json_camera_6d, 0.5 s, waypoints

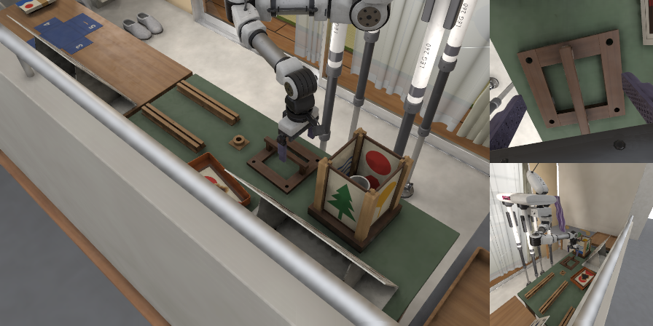R 147 -49 1268, 5 64 77, -72 56 -42, 110. Base. Camera 1060, -5 -64 -76
{"arm": {"position": [0.147, -0.049, 1.268], "rotation": [0.696, 0.526, -0.488, -0.716, 0.559, -0.418], "gripper": 0.110}, "base": [0.000, 0.000, 0.000]}

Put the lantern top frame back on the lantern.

{"arm": {"position": [0.122, -0.034, 1.333], "rotation": [0.696, 0.526, -0.490, -0.717, 0.558, -0.418], "gripper": 0.044}, "base": [0.000, 0.000, 0.000]}
